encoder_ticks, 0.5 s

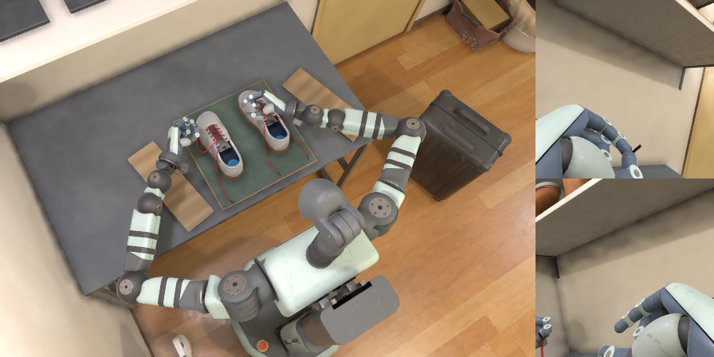R joints 83 62 87 116 -11 6 -36, 544 -78 1031, 17 95 -24, 91 -6 41, 9, tips 12 24 105, 13 55 105, 6 37 62, -8 33 55. L joints 59 55 122 106 11 -3 -42, 568 78 1021, 9 -96 -26, -93 1 -37, 0, tips 15 -36 91, 15 -46 92, 5 -38 53, -8 -36 47. Torso joints 639. Base. Camera -30 280 2260, 27 -23 -94, -51 -86 6
2993,2758,3036,3364,1922,2113,1639,9,12,24,105,13,55,105,6,37,62,-8,33,55,2721,2675,3440,3259,2170,2011,1576,0,15,-36,91,15,-46,92,5,-38,53,-8,-36,47,639,0,0,2048

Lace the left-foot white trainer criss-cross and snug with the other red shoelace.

2957,2710,3054,3431,1850,2316,1717,9,13,23,104,12,55,106,5,37,62,-8,34,55,2761,2607,3439,3378,2159,2370,1771,0,16,-45,86,17,-39,88,5,-38,53,-8,-36,47,639,0,0,2048
